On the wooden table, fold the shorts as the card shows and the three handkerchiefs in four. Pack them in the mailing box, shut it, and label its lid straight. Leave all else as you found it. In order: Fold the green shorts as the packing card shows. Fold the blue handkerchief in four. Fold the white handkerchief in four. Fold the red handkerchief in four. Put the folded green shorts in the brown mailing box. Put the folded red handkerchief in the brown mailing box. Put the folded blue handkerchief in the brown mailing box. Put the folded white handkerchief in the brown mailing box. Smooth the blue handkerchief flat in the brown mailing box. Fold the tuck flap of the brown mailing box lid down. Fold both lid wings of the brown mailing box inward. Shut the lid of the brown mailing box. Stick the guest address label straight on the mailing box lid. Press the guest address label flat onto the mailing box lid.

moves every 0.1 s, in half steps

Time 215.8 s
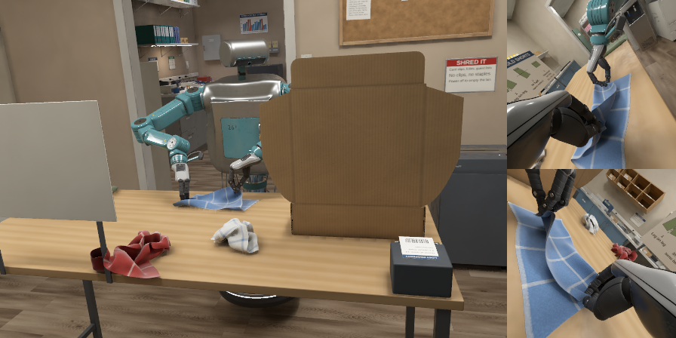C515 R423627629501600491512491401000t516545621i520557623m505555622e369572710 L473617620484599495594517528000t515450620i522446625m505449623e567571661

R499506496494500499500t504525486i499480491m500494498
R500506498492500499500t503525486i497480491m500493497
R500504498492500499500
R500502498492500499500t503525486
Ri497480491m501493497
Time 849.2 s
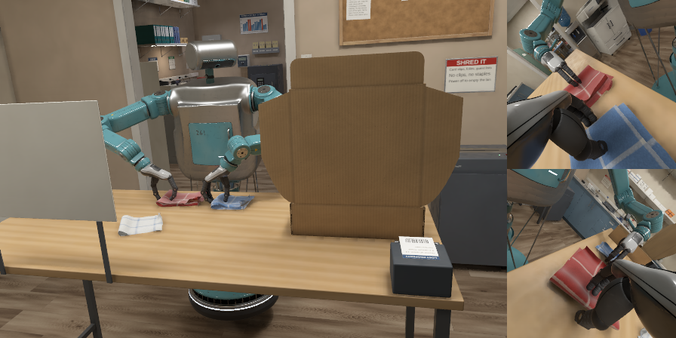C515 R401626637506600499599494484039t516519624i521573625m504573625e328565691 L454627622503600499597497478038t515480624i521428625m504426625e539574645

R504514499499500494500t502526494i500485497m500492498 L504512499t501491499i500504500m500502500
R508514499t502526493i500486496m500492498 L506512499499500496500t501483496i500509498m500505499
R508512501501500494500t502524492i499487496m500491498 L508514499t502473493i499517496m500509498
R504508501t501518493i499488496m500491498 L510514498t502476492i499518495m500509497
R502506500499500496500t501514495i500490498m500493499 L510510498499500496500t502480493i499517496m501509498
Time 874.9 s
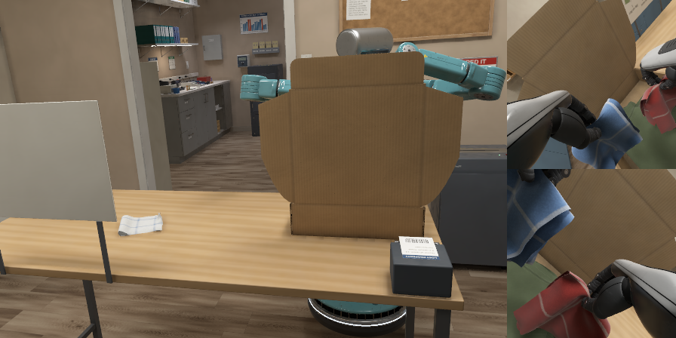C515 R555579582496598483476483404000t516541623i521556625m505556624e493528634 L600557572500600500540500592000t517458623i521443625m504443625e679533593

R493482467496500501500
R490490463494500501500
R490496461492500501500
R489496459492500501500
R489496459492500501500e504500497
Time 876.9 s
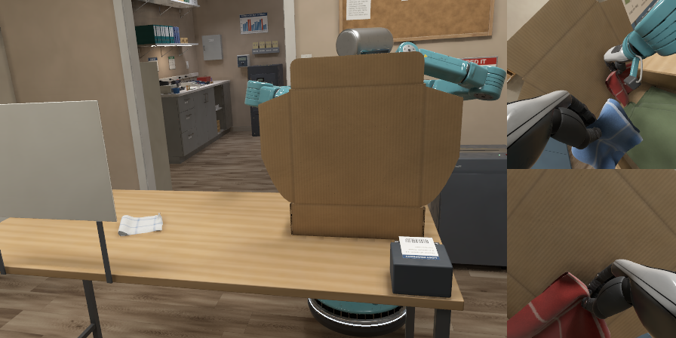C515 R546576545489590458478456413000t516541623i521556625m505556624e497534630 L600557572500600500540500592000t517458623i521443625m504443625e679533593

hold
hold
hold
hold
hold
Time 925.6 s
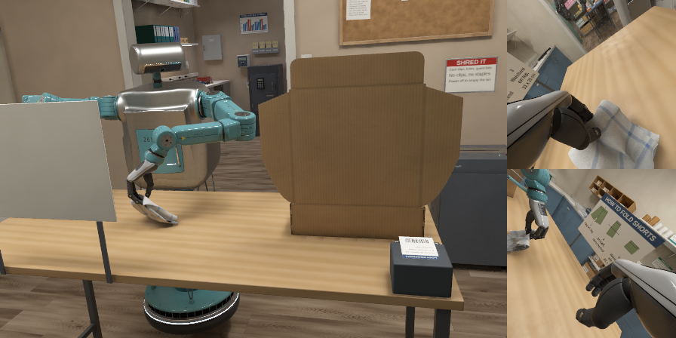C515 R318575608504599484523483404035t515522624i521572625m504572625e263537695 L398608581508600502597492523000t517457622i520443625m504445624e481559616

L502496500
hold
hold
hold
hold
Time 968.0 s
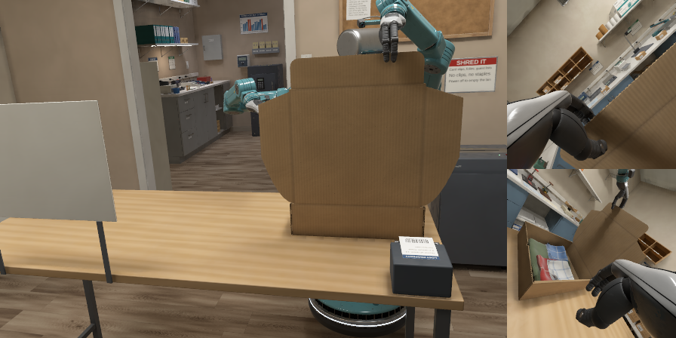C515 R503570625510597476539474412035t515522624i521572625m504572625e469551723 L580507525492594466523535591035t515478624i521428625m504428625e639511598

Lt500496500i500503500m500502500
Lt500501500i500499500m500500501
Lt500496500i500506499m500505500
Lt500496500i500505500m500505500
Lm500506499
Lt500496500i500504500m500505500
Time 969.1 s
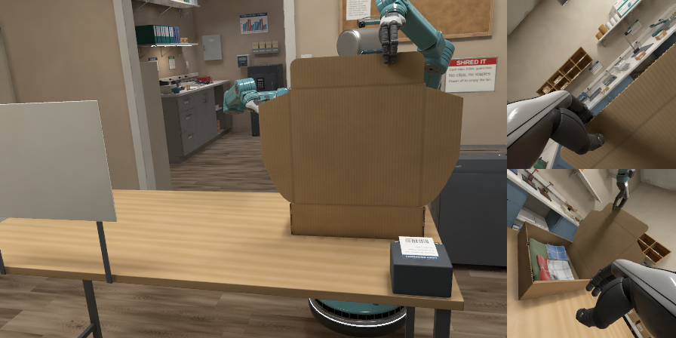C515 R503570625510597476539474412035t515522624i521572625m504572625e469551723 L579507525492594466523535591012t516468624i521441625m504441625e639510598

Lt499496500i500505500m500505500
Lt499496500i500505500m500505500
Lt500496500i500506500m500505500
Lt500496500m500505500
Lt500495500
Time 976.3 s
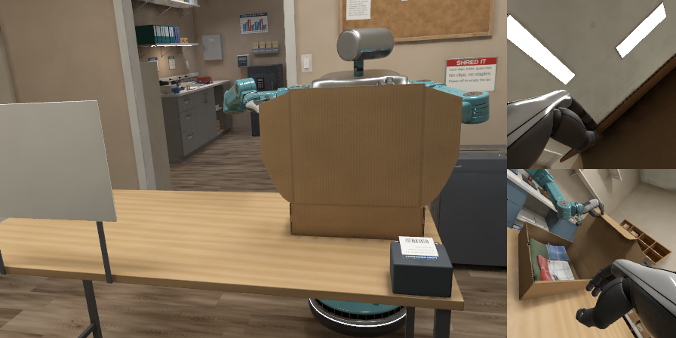C515 R503570625510597476539474412035t515522624i521572625m504572625e469551723 L582530540476495403498600495004t514463624i516444626m504444627e667551588

L500484502533500491500t500499500m500503499e514468502
L500484502531500491500t500506500i499496499m501496499e508466501
L500482500529500491500t501503500i501497498m500497498e506468501
L499482496525500494500t501508500i502490498m500491498e502472502
L499482496519500495500t501511500i502489499m500489499
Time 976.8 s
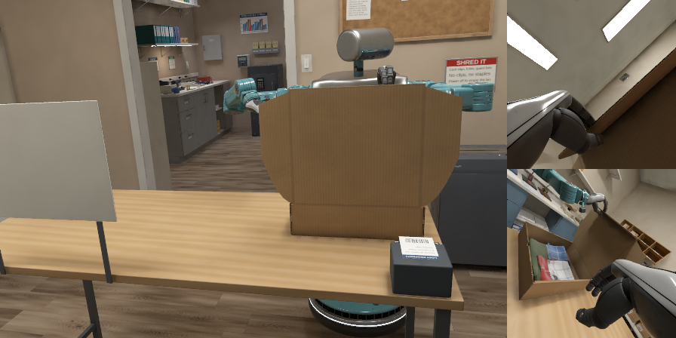C515 R503570625510597476539474412035t515522624i521572625m504572625e469551723 L583525541476521405505598520017t515469624i518437625m504437625e669543588

L500490498512500496500t500516500i503483499m500485500
L500496498t500518500i504479499m500481500
Lt500514500i504479499m500481499
Lt500507500i502491501m500485499
Li500501502m500495500
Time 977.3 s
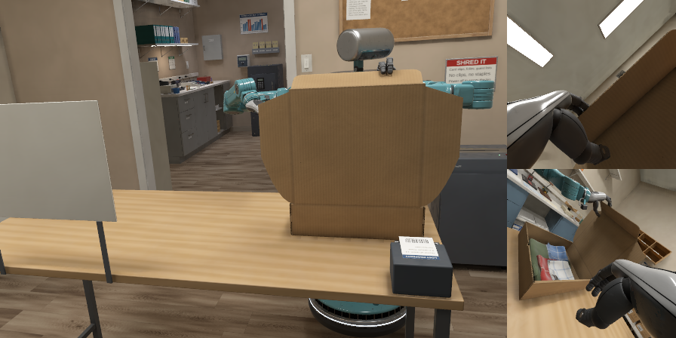C515 R503570625510597476539474412035t515522624i521572625m504572625e469551723 L582525540476524406506597523061t515488624i522412624m504412624e669541589

Li499506501m500504501
Lm500507501
L500504500i499505500
Li500504500
Li500504500m500502500
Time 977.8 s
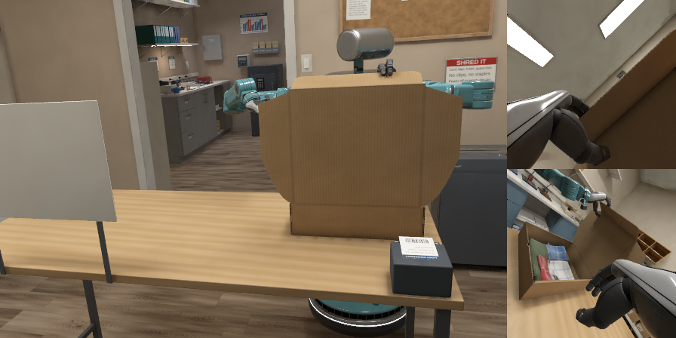C515 R503570625510597476539474412035t515522624i521572625m504572625e469551723 L582525541476524406506597523056t515488624i521418625m504417625e669541588

L502502498
Lm500502500
hold
hold
L509490517506500499500m499501500
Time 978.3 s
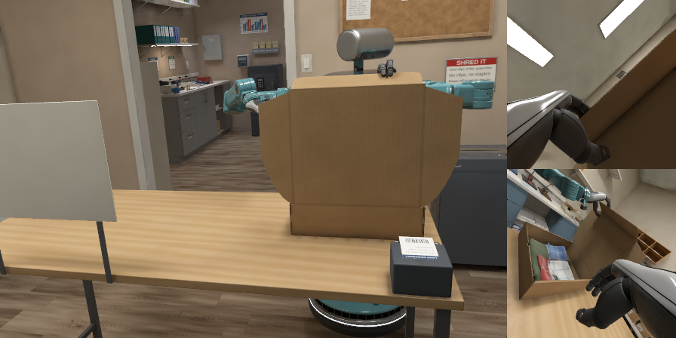C515 R503570625510597476539474412035t515522624i521572625m504572625e469551723 L583525541476525406506597524055t515488624i521419625m504418625e669541589

L518480538512500498500i500502501
L524472547514500498500i500500501
L523472543515500495500t500501500i500498500m500499500e515468508
L519466527521498494500e511458508
L514458510527498493500i500498499m501498500
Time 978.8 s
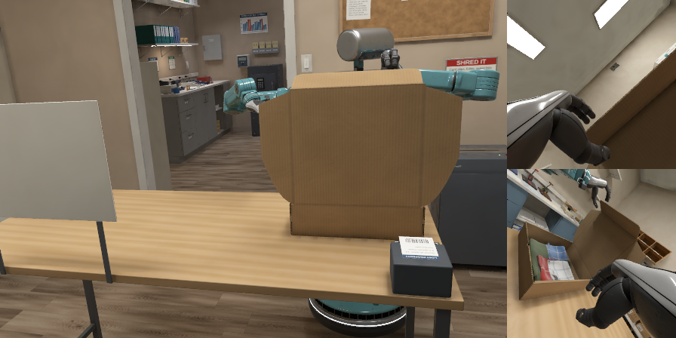C515 R503570625510597476539474412035t515522624i521572625m504572625e469551723 L588519550478538410509593537055t515489624i521419626m504419625e673534590

L512454502531500493500
L512454500533502491500t500501500i500498500m500498500
L512454500533500491500
L512454500531500493500t500502500
L510456500531500493500i500499500m500499500
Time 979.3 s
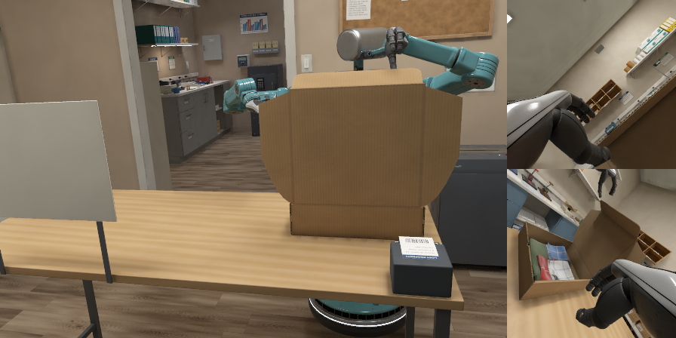C515 R503570625510597476539474412035t515522624i521572625m504572625e469551723 L592506551482566427516575564059t515490624i521416625m504416625e672523593

L511458494531500493500t501500500i500501500m500501500e486454514
L504470473533502493500
L496482448533502493500t500498500i500502500m500502500
L491492433533500493500t500495500i500503500
L491492431531498491500t500498500m500502500
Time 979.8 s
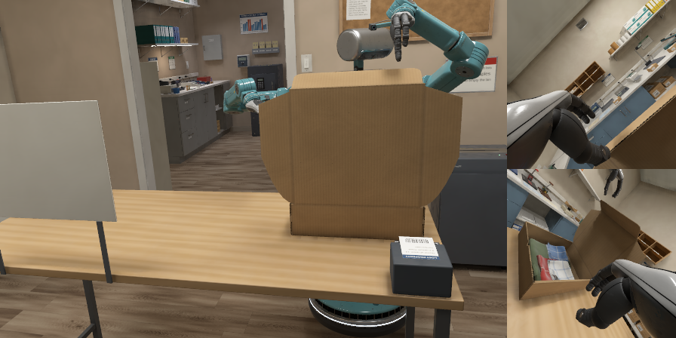C515 R503570625510597476539474412035t515522624i521572625m504572625e469551723 L592501540488586451521550584055t515488624i521419625m504418625e664515595

L491490435531500491500t500496500i500503500
L492490438529500493500t500499500i500501500
L495494460518500497500t500499500
L499500484t500501500i500499500
hold
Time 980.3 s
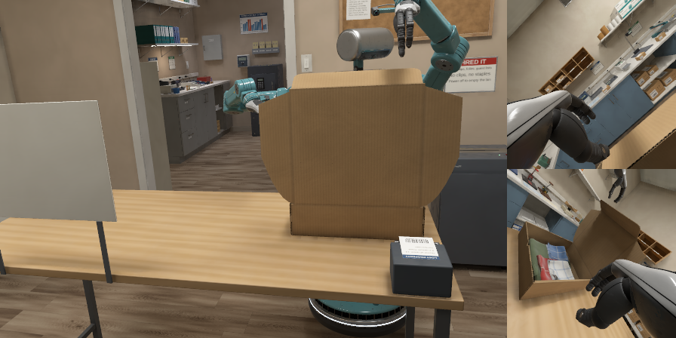C515 R503570625510597476539474412035t515522624i521572625m504572625e469551723 L590500531491594467523534591052t515486624i521420625m504419625e650509597

hold
hold
L496538478502500498500t500498500i500501500m500501500
L494572464506500497500t500496500i500503500
L495568472510500498500t500498500i500501500
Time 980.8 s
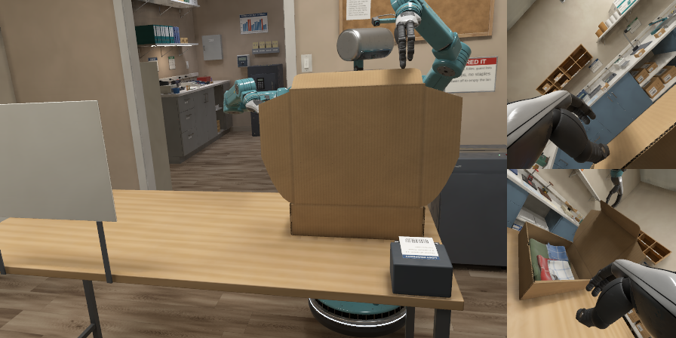C515 R503570625510597476539474412035t515522624i521572625m504572625e469551723 L590510526492595469523531592049t515485624i521421625m504420625e650513595

L499540494512500498500t500502500i500498500m500499500
L501524508515500495500t500505500i500496500m500497500
L501524506519500495500t500504500i500498500m500498500
L500528500521500494500t500505500i500498500m500498500
L500528500519500495500t500503500i499500500m500501500
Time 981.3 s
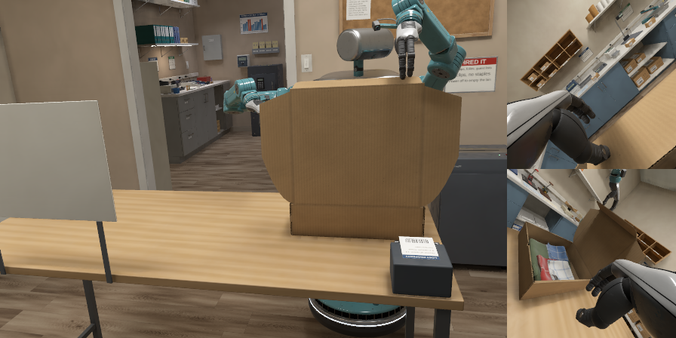C515 R503570625510597476539474412035t515522624i521572625m504572625e469551723 L590517528496599485524515596056t515489624i521418625m504417625e646514595

L500528502517500495500i499500500m500501500
L500530502517500495500t500498500i500502500m500502500
L500532500515500495500t500494500i500503500
L498530498510500496500t500489499i500506499m500503499
L500528498t501482498i500510499m500505499
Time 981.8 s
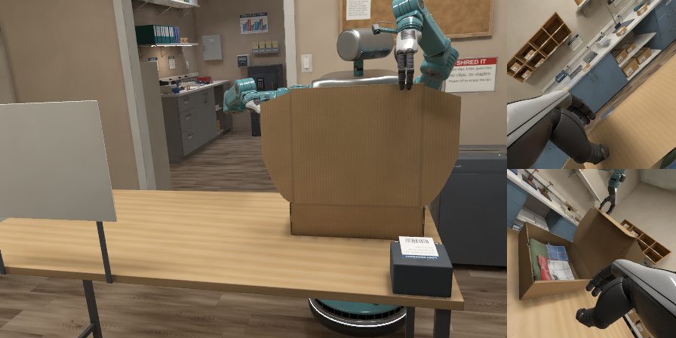C515 R503570625510597476539474412035t515522624i521572625m504572625e469551723 L591523529500600498525502597047t514484624i521422625m504420625e641515596

L500526498t502479497i500512499m500507499
L499518496t501504501i501498501m500500501
L499512496t501513502m500498501
Lt501517503i500492501
Lt501512501i500497500
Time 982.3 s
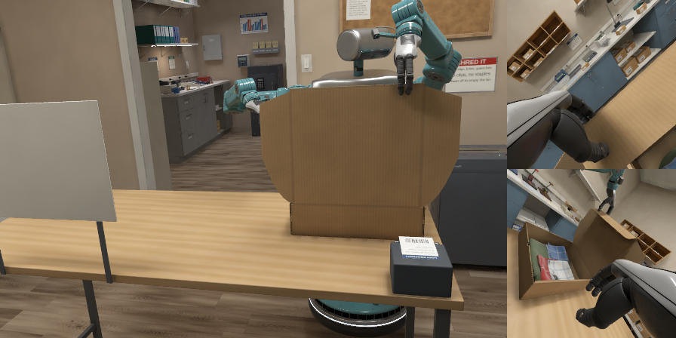C515 R503570625510597476539474412035t515522624i521572625m504572625e469551723 L590526529500600498525502597050t515486625i521422626m504422625e643517594

hold
hold
Lt500500499
Lt500502500i500502500m500502500
L503506504496498501500t500496500e521504494
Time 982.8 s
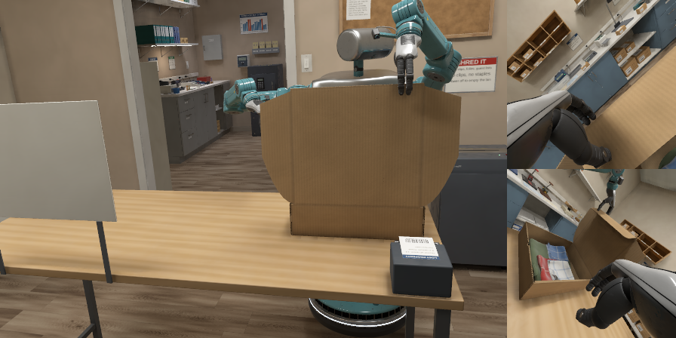C515 R503570625510597476539474412035t515522624i521572625m504572625e469551723 L591526529500600498524502597054t515492624i521422625m504423625e643517594

L504512512492498501500t500491500i500505499m500503499e538512488
L504516512492500503500t500489499i500505499
L503520508494500503500t500493500
L501520504494500501500t500497500i500501500m500501500
L500520502492500501500
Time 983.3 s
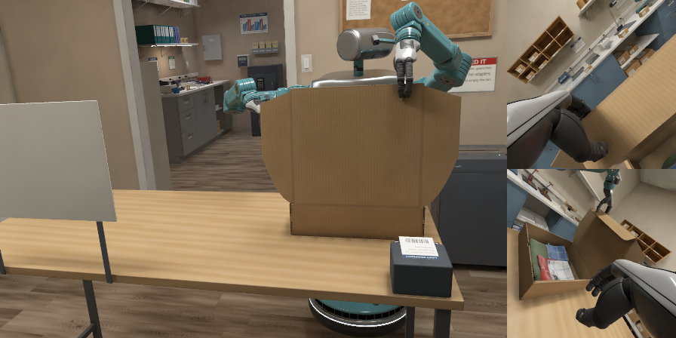C515 R503570625510597476539474412035t515522624i521572625m504572625e469551723 L591529532498600492524508597041t515482624i521427625m504425625e651520592

L502516502492500503500
L502516500492500501500
L500516498494500501500
L499516494494500501500
hold
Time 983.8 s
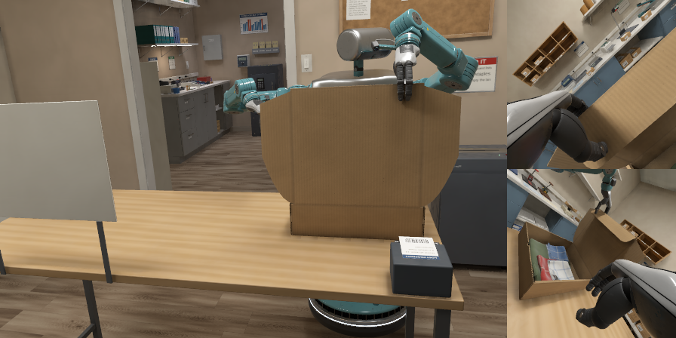C515 R503570625510597476539474412035t515522624i521572625m504572625e469551723 L591531532497599487524513596041t515482624i521427625m504425625e655523591

hold
hold
L500512498
L500518498
hold
hold
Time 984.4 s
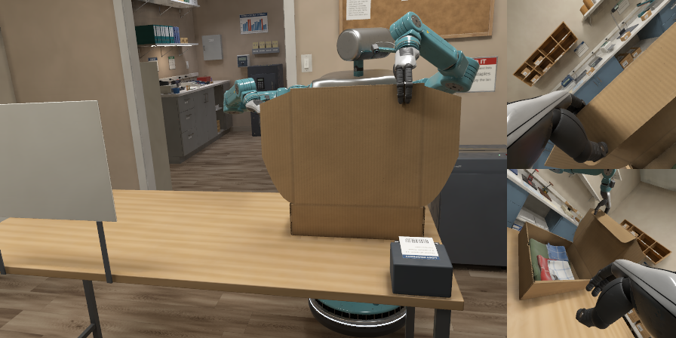C515 R503570625510597476539474412035t515522624i521572625m504572625e469551723 L591533531497599487524513596041t515482624i521426625m504425625e655525590

hold
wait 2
L502504500488500504500
L502504502479500506500
L503502504475500506500t501500500
L503502504473500507500
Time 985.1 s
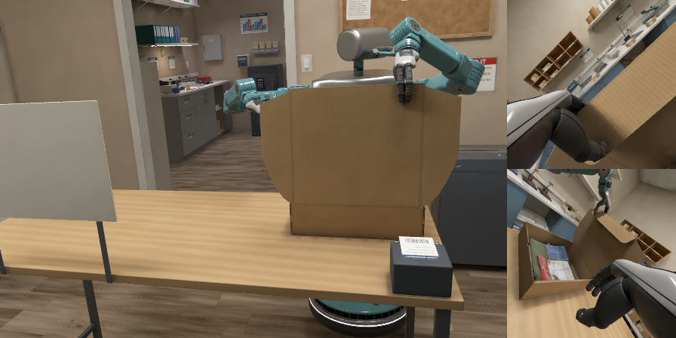C515 R503570625510597476539474412035t515522624i521572625m504572625e469551723 L591533532495597478524523594042t515482624i521426625m504425625e660527590

L501502504473500507500
L501502504473500507500
L501502504473500508500e531512501
L503502504473500508500
L501502504473500507500
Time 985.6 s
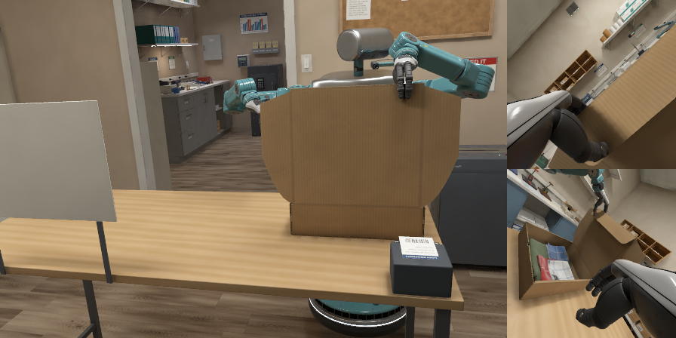C515 R503570625510597476539474412035t515522624i521572625m504572625e469551723 L591532532489589455521546586042t516483624i521426625m504425625e668531590

L501502504473500507500t499499500
L501500504473500507500
L501500504475502506500
L500500502485502505500t500493500i500506500m500504500
hold
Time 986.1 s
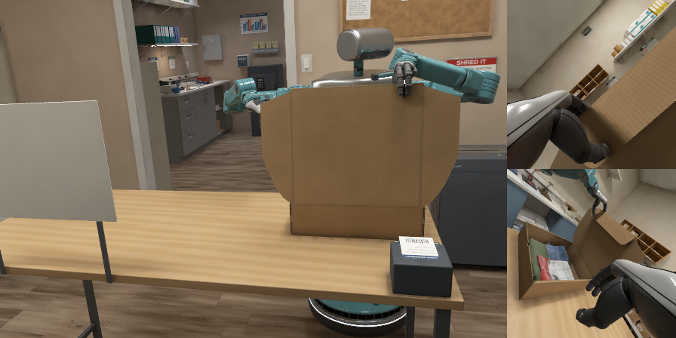C515 R503570625510597476539474412035t515522624i521572625m504572625e469551723 L591532532484576437518565574044t515485624i521425625m504426625e673536590

L500500500496500501500t500490499i500507499
Lt500488499i500508499m500503500
Lt500487499i499509499m500503500
Lt501487498i499509499m500504499
Lt501487498i499510498m500504499
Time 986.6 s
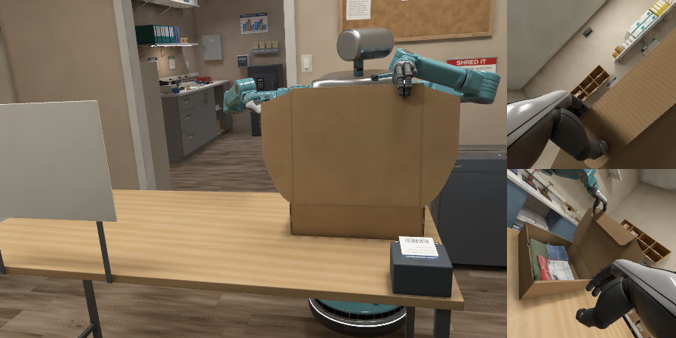C515 R503570625510597476539474412035t515522624i521572625m504572625e469551723 L591532532484575436518566573034t515480624i521430625m504431625e673536590

Lt501486497i500510498m500505499
Lt501486497i500511498
Lt501487497i500510498m500504499
Lt501487497i500510498m500504499
Lt501486497i500511498m500504500
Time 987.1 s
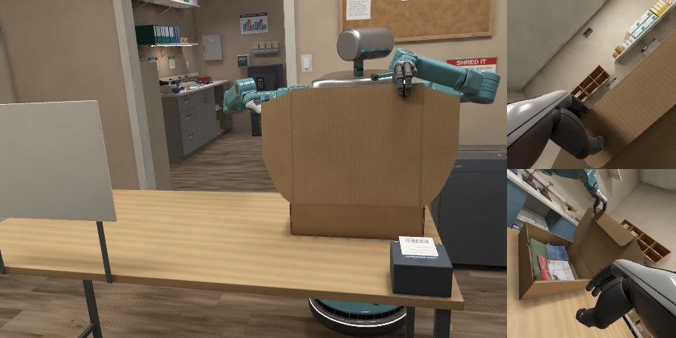C515 R503570625510597476539474412035t515522624i521572625m504572625e469551723 L591531532484575436518566573020t515472623i521437624m504437623e673536590

Lt501486497m500504500
Lt501485496i499511497m500505499
Lt501485495i499512496m500506498
Lt501484495i499513496m500506498
Li500511497
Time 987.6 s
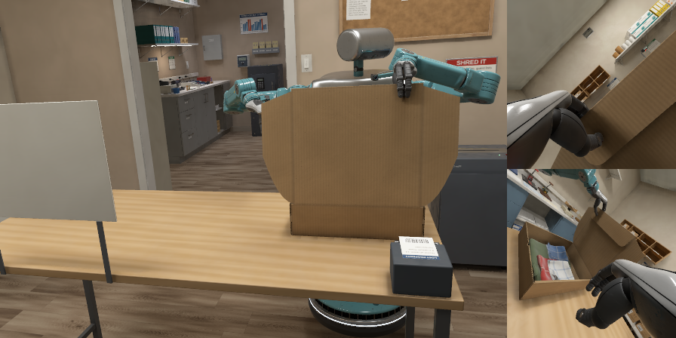C515 R503570625510597476539474412035t515522624i521572625m504572625e469551723 L591531532484575436518566573008t515466622i521443623m504442623e673536590

Lt501490498i500507499m500503500
L500502498504500499500t500494499i500504499m500501500
L500494498513500496500t500498499i499501499m500500499
L500486500521500494500t500499499m500501499
L500480498519500495500t500500499i500500499m500500499
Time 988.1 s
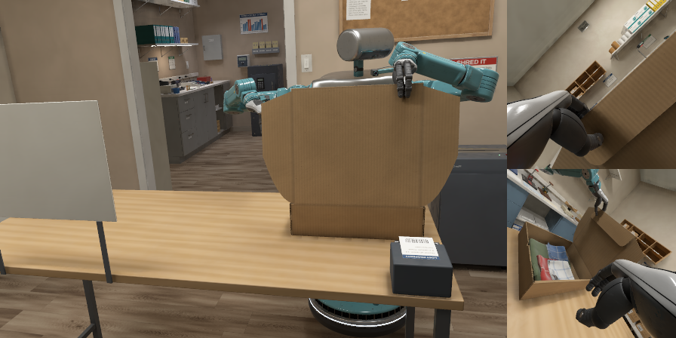C515 R503570625510597476539474412035t515522624i521572625m504572625e469551723 L591531532486580442519560578010t515467623i521442624m504442623e671533590

L500476498517500495500t500498499
L498478498515500495500t500498499i500501499m500501499
L497480496514500498500t500500499i500499499m500498499
L497480494512500498500t500508501i500490501m500488500
L499480494512500498500t501503501i500493501m501491500
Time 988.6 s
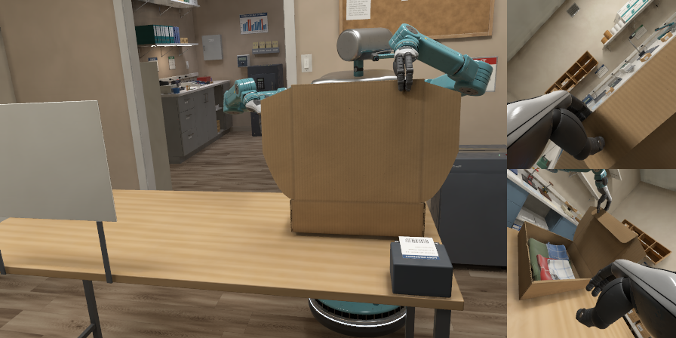C515 R503570625510597476539474412035t515522624i521572625m504572625e469551723 L591526532489589456521545587023t515474623i521436624m503436624e665528590

L499480496510500496500t501509501i500487501m501486500
L499484496510500496500t501515501i500483500m501488501
L498484498t501523500i500479500m500485501
L500484500t500511500i500498500m500500501
L500484500t500510499i500501500m500499500
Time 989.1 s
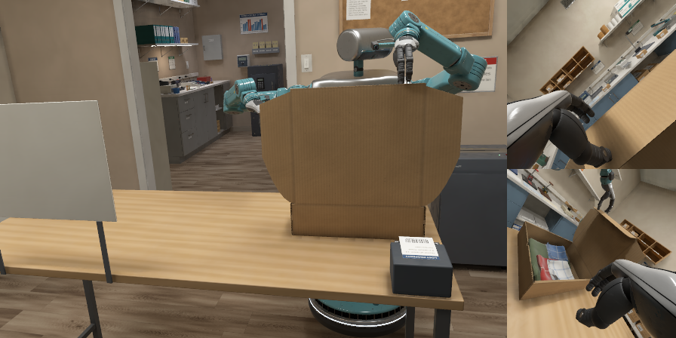C515 R503570625510597476539474412035t515522624i521572625m504572625e469551723 L591521531491592462522539589063t516494624i521414625m504417625e661524591

L500482500t500508499i500501500m500497500e499482506
L500480500498500500500e501486506
L502480500496500501500t500500501m500496500e501490504
L500482500494500503500t500494501
L504480499t500493501
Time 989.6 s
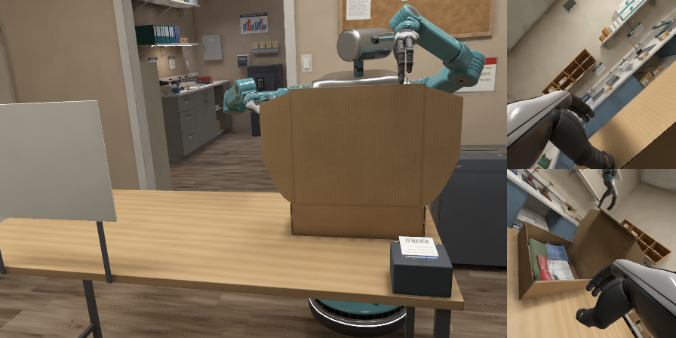C515 R503570625510597476539474412035t515522624i521572625m504572625e469551723 L591516531490591460522541588068t515498624i521415625m504415625e661520592

L516478501498500500500t500494500
L529474501
L533472501
L533472501
L533474501
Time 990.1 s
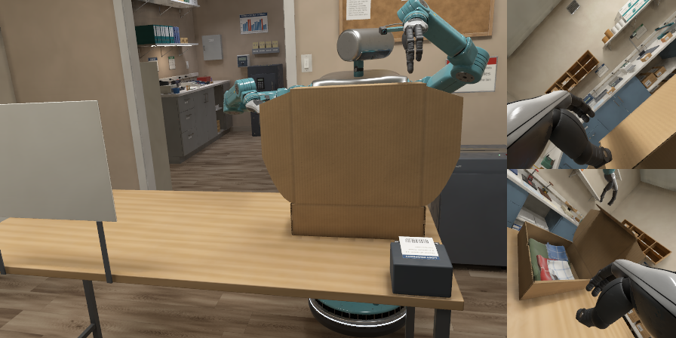C515 R503570625510597476539474412035t515522624i521572625m504572625e469551723 L598509531490591459522542588062t516492624i521415625m504415625e665518593

L527476502
L516486501
hold
hold
hold
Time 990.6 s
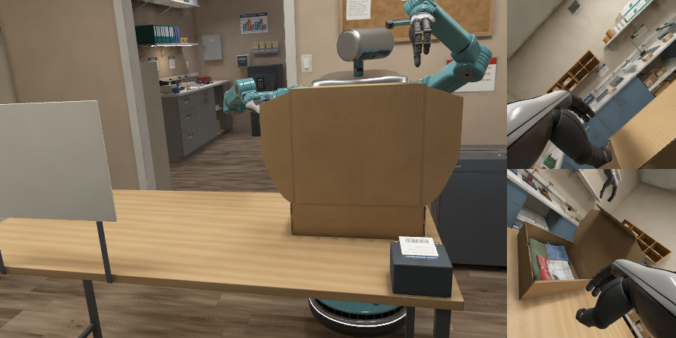C515 R503570625510597476539474412035t515522624i521572625m504572625e469551723 L602506532490591459522542588062t516492624i521415625m504415625e666517594

B494500500
B481500500
B468500501
B463500501
B470500500
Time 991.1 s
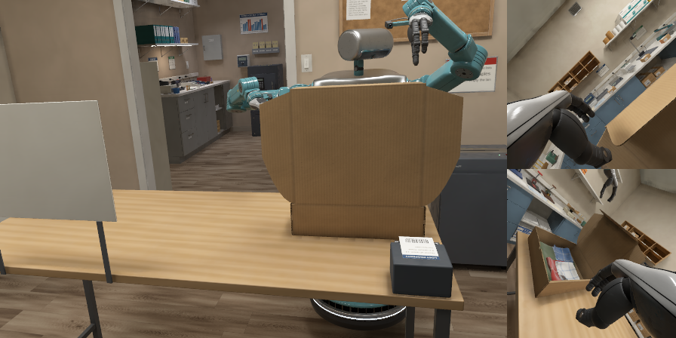C515 R507569639510596476539474412035t515522624i521572625m504572625e472551734 L605505546490591459522542588062t516492624i521415625m504415625e669517606

B486500500
hold
hold
hold
hold
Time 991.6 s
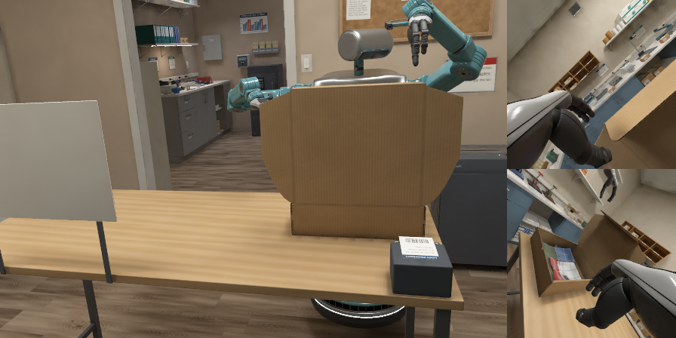C515 R507570640510597476539474412035t515522624i521572625m504572625e473551738 L606506547490591459522542588062t516492624i521415625m504415625e670517609

hold
hold
hold
hold
hold
hold
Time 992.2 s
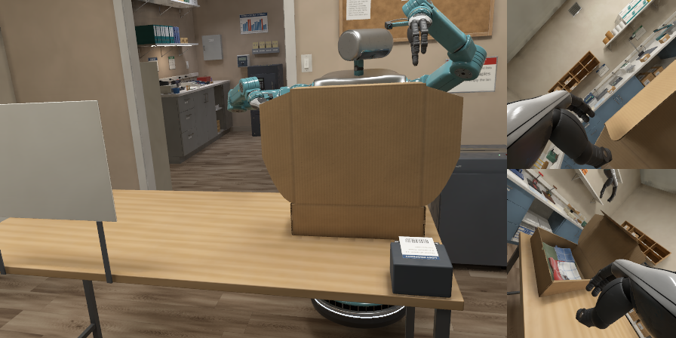C515 R507570640510597476539474412035t515522624i521572625m504572625e473551738 L606506547490591459522542588062t516492624i521415625m504415625e670517609

R489498482502508489500t500499500i500501500m500501500 L518506489506500509500
R478494465502516477500t500498500i500502500m500502500 L535512478509502517500
R472494456504520473500 L544516472512502522500
R473496458506520473500t500498500i500502500m500502500 L542516473512502522500
R473494458504520473500 L540514475512502522500
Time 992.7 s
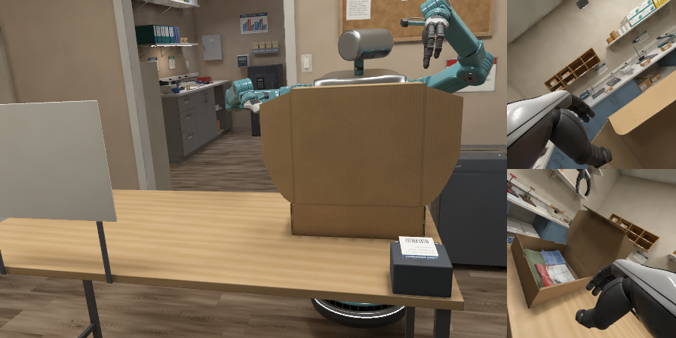C515 R503568632524594477522471407039t515520624i521574626m504574625e471549733 L613509542476591466517538591062t516492624i521415625m504415625e677522608

R473494458504520473500t500498500i500502500m500502500 L540514475511502520500t500499500i500501500
R473494458504518473500 L542516473511502520500m500501500
R473496458504520473500t501498500i500502500m500502500 L544516472511502520500
R473496458504520473500t501498500 L542516473512502522500
R473496460504520475500t500498500i500502500m500502500 L542514473512502522500
